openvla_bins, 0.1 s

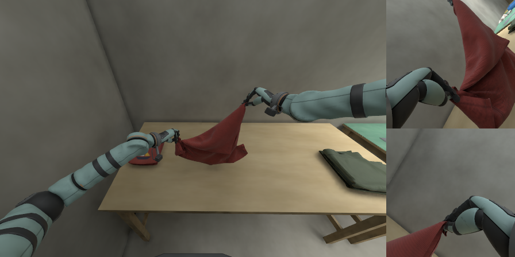R 209 -100 516, -44 28 85, -8 -96 27, 0, tips 11 36 105, 18 40 105, 3 42 106. L -81 60 631, 33 43 84, -55 81 -20, 0, tips 9 -49 98, 16 -30 100, 3 -56 104. Base. Head 0 36. Camera 683, 0 -78 -62

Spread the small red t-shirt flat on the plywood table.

128 128 128 128 128 128 0 128 128 128 128 128 128 128 128 128 130 130 129 127 128 129 0 128 128 128 128 128 128 128 128 128 128 128 128 128 128
